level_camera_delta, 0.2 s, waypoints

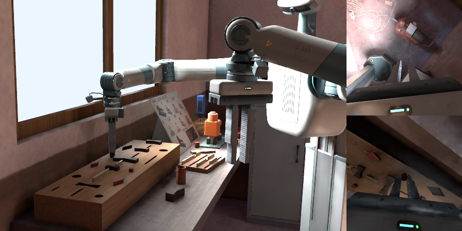R -226 409 1611, 0 100 1, -9 -1 100, 18. L 144 241 895, 0 100 0, -92 0 -39, 21. Base. Camera 528, 0 17 99, 100 -2 0

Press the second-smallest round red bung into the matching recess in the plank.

R501513500499500501482 L500500500 B500500500
